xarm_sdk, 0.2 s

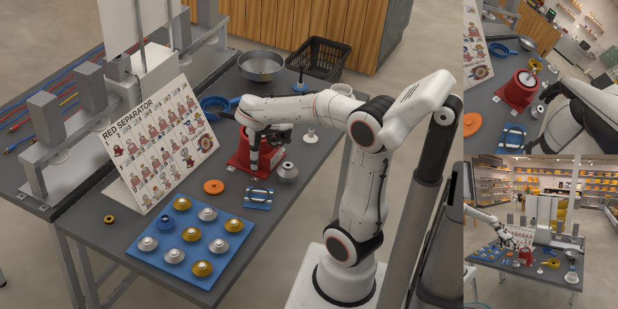R 402 -303 938, 0 -1 -100, -8 -100 1, 118, tips 21 -3 177, 34 136 178, 9 136 178, -14 57 94, -30 55 85. Base. Camera -14 988 2086, 29 -70 -65, -93 -38 0
arm.set_servo_cartesian([402.1, -303.2, 938.0, 179.3, 0.0, -4.9])
arm.set_gripper_position(736)
arm.move_thumb(21.4, -3.0, 176.5)
arm.move_index(33.6, 136.1, 177.9)
arm.move_middle(8.7, 136.5, 177.7)
arm.move_ring(-14.1, 57.2, 93.8)
arm.move_little(-30.4, 55.5, 84.8)
base.move(0.0, 0.0, 0.0)

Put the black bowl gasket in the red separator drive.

arm.set_servo_cartesian([401.9, -303.0, 938.1, 179.5, 0.0, -4.9])
arm.set_gripper_position(735)
arm.move_thumb(21.6, -2.7, 176.0)
arm.move_index(33.6, 136.0, 178.6)
arm.move_little(-30.4, 55.9, 85.1)
base.move(3.8, 25.9, 0.1)
